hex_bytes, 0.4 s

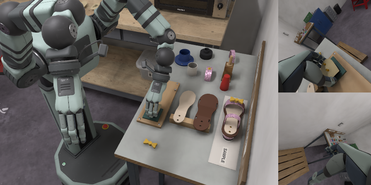R -159 463 377, -1 100 0, 11 0 -99, 81, tips 13 -10 103, 18 89 104, 3 90 105, -11 90 102. L 9 757 669, 0 100 -1, 40 1 92, 54, tips 12 -7 105, 17 -74 106, 3 -73 105, -10 -68 102. Base. Camera 1721, -4 71 71, 100 6 0

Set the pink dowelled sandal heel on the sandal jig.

80080080080080080000080080080080080080080080080080080080080A8058328008008004977F48D680D80876E8007FC78980B8017EE800800800800
